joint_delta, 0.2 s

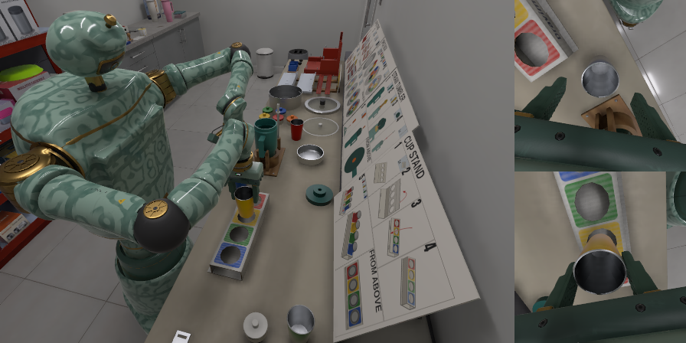R joints 97 12 -88 99 123 -112 35, 444 6 136, 1 0 -100, -100 4 -1, 57. L joints 113 48 -107 133 120 -94 155, 370 177 130, 0 1 -100, -68 73 0, 88. Torso joints 273. Base. Camera 645 -520 698, -22 74 -64, 97 25 -5

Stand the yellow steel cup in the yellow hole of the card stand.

R477499492503470513498490
